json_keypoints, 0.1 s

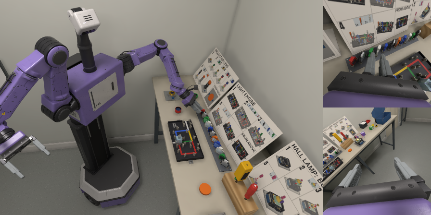R 244 -473 326, 87 2 -50, -4 -99 -11, 94. L 563 345 120, 79 9 -61, 10 -99 -1, 16. Base. Camera 817 -581 1000, -36 63 -69, 85 53 5
{"right": {"points": [140.3, -475.8, 385.6, 246.5, -416.5, 332.2, 242.2, -529.7, 319.6]}, "left": {"points": [469.0, 334.4, 193.8, 565.3, 326.7, 120.3, 561.6, 362.7, 120.6]}, "base": [0.0, 0.0, 0.000]}

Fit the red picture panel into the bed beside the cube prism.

{"right": {"points": [140.7, -476.2, 385.3, 246.9, -417.1, 331.8, 242.5, -530.3, 319.2]}, "left": {"points": [471.8, 419.0, 186.3, 566.3, 392.4, 114.9, 569.7, 428.4, 115.1]}, "base": [-0.1, 0.0, 0.000]}
